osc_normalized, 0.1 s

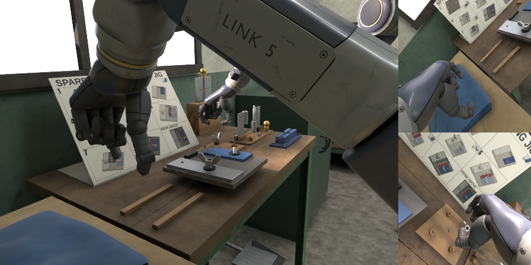R 527 -222 86, 0 1 -100, 100 2 0, 22, tips 17 21 107, 17 73 108, 6 44 74, -10 40 66, -22 39 59. L 452 343 172, 0 0 -100, -88 47 0, 41, tips 15 -9 117, 15 -85 118, 6 -44 74, -10 -40 66, -21 -39 59. Base. Camera 235 624 296, 37 -89 -25, -93 -38 -4

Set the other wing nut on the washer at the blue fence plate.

[0.022, -0.086, -0.092, -0.003, 0.005, -0.120, 0.54, 0.000, 0.000, 0.000, 0.000, 0.000, 0.000, 0.000, 0.000, 0.000, 0.000, 0.000, 0.000, 0.000, 0.000, 0.000, 0.000, 0.000, 0.000, 0.000, 0.000, 0.000, 0.16, 0.000, 0.000, 0.000, 0.000, 0.000, 0.000, 0.000, 0.000, 0.000, 0.000, 0.000, 0.000, 0.000, 0.000, 0.000, 0.000, 0.000, 0.000]
